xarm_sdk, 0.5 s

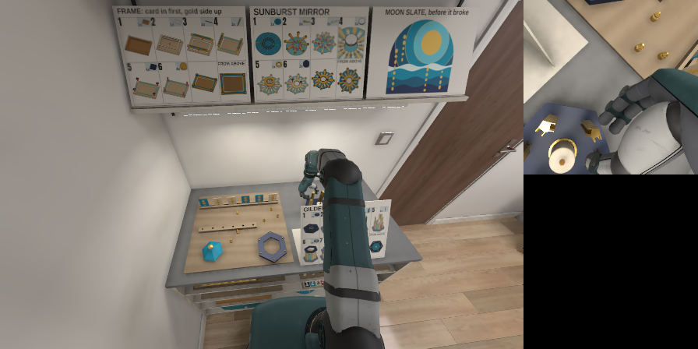R 651 -97 982, 5 -59 -80, -13 79 -59, 33, tips 15 23 124, 24 71 125, 6 71 125. Base. Camera 23 174 1706, 74 1 -68, 1 -100 0
arm.set_servo_cartesian([650.7, -96.5, 981.8, -143.5, -2.2, -172.2])
arm.set_gripper_position(291)
arm.move_thumb(15.1, 23.0, 124.0)
arm.move_index(23.6, 70.7, 125.1)
arm.move_middle(6.3, 71.0, 124.9)
base.move(0.0, 0.0, 0.0)

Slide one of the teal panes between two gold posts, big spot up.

arm.set_servo_cartesian([650.8, -96.4, 984.7, -143.5, -2.2, -172.3])
arm.set_gripper_position(415)
arm.move_thumb(15.1, 2.7, 126.1)
arm.move_index(19.6, 94.1, 127.3)
arm.move_middle(5.3, 46.9, 101.9)
